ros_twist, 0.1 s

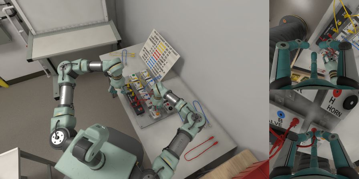R 537 -100 67, 0 -3 -100, -68 -73 2, 6, tips 0 -10 144, 10 4 145, -10 6 145. L 449 146 249, 0 0 -100, 93 37 0, 29, tips 0 23 133, 19 -11 132, -19 -11 133. Base. Camera 0 -172 1044, 52 24 -82, 42 -91 0

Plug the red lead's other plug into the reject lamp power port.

right_twist: {linear: {x: -0.001, y: 0.001, z: -0.025}, angular: {x: 0.00, y: 0.00, z: 0.00}}
right_gripper: {position: 0.021}
right_thumb: {thumb_x: 0.000, thumb_y: 0.000, thumb_z: 0.000}
right_index: {index_x: 0.000, index_y: 0.000, index_z: 0.000}
right_middle: {middle_x: 0.000, middle_y: 0.000, middle_z: 0.000}
left_twist: {linear: {x: 0.000, y: 0.000, z: 0.000}, angular: {x: 0.00, y: 0.00, z: 0.00}}
left_gripper: {position: 0.030}
left_thumb: {thumb_x: 0.000, thumb_y: 0.000, thumb_z: 0.000}
left_index: {index_x: 0.000, index_y: 0.000, index_z: 0.000}
left_middle: {middle_x: 0.000, middle_y: 0.000, middle_z: 0.000}
cmd_vel: {linear: {x: 0.000, y: 0.000}, angular: {z: 0.00}}
